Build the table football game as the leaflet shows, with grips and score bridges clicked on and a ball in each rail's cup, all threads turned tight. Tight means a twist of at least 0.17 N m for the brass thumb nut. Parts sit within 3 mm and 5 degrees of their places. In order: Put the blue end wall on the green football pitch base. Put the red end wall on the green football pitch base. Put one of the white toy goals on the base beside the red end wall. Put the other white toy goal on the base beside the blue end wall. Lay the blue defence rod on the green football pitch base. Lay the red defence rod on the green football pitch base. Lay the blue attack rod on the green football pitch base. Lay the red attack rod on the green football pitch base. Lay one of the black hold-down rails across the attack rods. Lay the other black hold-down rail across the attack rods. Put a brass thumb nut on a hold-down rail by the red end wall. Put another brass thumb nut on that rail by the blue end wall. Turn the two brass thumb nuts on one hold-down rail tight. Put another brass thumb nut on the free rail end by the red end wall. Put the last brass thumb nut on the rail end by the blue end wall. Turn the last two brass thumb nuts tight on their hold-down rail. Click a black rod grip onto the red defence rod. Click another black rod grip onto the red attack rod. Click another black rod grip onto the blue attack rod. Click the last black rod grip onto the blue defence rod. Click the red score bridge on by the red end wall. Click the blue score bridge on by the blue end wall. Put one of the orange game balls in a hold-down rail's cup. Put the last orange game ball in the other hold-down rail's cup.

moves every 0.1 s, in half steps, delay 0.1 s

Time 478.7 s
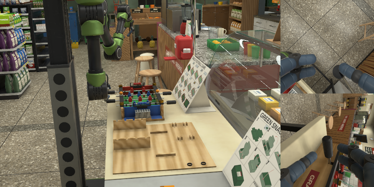C518 R440666789526536589497408539037t500473646i512526647m488526647e441622661 L467594905476594524570500571036t500527629i512474630m488474631e449608828

R505514533
R506516534t500505500i500494500m500495500
R504512529t500506500
R503508523t500506500i500493500m500495500
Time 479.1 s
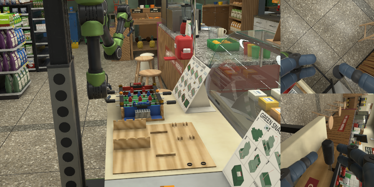C518 R441669795526536589497408538032t500475646i512524647m488524647e440623666 L467594905476594524570500571036t500527629i512474630m488474631e449608828

Rt500506500i500493500m500495500
R500502504t500506500i500493500m500495500
Rt500506500i500498499m500495500
Rt500506500m500495500
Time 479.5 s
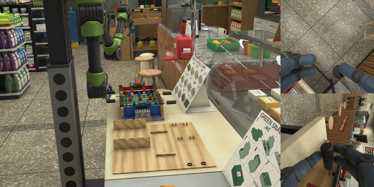C518 R442670797526536589497408538019t500482646i512518648m488519647e440623669 L467594905476594524570500571036t500527629i512474630m488474631e449608828

Rt500503499i500495499m500499500
Rt500505497i500491497m500496498
Rt500508496i500489497m500493497
Rt500509496m500492497
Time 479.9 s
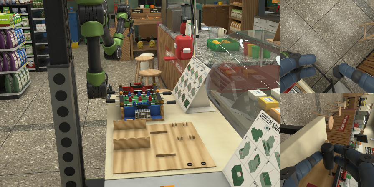C518 R442670797526536589497408538017t500483646i512518647m488518647e440623669 L467594905476594524570500571036t500527629i512474630m488474631e449608828

Ri500490497m500493498
R498500496506500499500
R499500498513500501500
R499502498516500502500
R499500498516500502500
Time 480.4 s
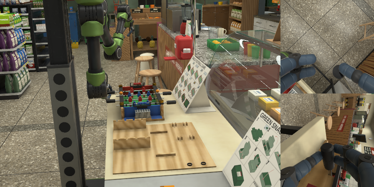C518 R442670798526534591497407535016t500484645i512517647m488518647e440623669 L467594905476594524570500571036t500527629i512474630m488474631e449608828

R499502498518500501500
R499502498518500501500
R499502498517500499500
R499500498515500500500t500506498i500493498m500495498
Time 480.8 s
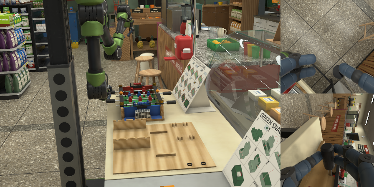C518 R442670798526524594498403525016t500484645i512517647m488517647e440623666 L467594905476594524570500571036t500527629i512474630m488474631e449608828

Rt500502500i500498500m500499500
Rt500499500i500501500m500501500
Rt500498500i500502500m500502500
Rt500497500i500503500m500503500
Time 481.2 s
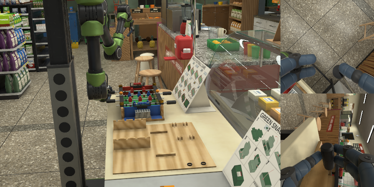C518 R442670798526518595499402519019t500482646i512519648m488519647e441623665 L467594905476594524570500571036t500527629i512474630m488474631e449608828

Rt500495500i500505500m500505500
Rt500493500i500506499m500506500
Rm500504500
Ri500502499
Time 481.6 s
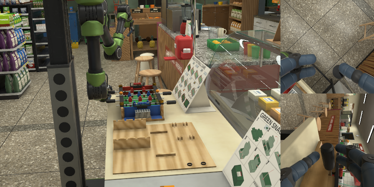C518 R442670798526518595499402519030t500476646i512524647m488524647e440623665 L467594905476594524570500571036t500527629i512474630m488474631e449608828

hold
Rt500499500
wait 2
R494494476
R493486457501502502500
R506460443502514504500
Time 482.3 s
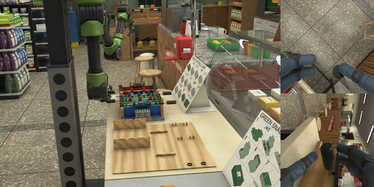C518 R442670797526518595499402519034t500474646i512525646m488525647e441623664 L467594905476594524570500571036t500527629i512474630m488474631e449608828

R527428447503526507500t500496500i500504500m500504500
R561406459506538508500t500488500i500512500m500512500
R589398470508544509500t500488500i500512500m500512500
R613404479510546509500i500509500
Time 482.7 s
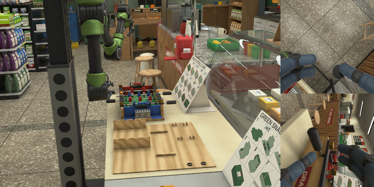C518 R446659788537518591505402518042t500469646i512529647m488529647e442622656 L467594905476594524570500571036t500527629i512474630m488474631e449608828

R625412487512544508500
R636424491513542505500m500502500
R641432494514538503500
R645440494513536501500
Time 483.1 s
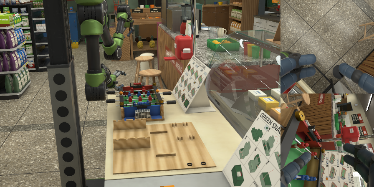C518 R469643785559515579514401509059t500461646i512537647m488537647e440622656 L467594905476594524570500571036t500527629i512474630m488474631e449608828

R648446495513532499500
R651452496512530497500
R651454496511526495500
R648458495510524493500
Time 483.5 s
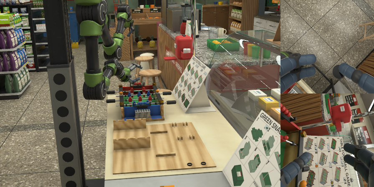C518 R495633785573510567515401498059t500461646i512538647m488538647e438623663 L467594905476594524570500571036t500527629i512474630m488474631e449608828

R640460492508522494500
R622462491507518495500
R603466492505514496500
R577472493505510496500
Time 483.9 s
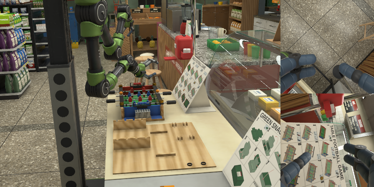C518 R521626784582504557511401491059t500461646i512538647m488538647e441623673 L467594905476594524570500571036t500527629i512474630m488474631e449608828

R556478493
R531486495501504497500
hold
hold
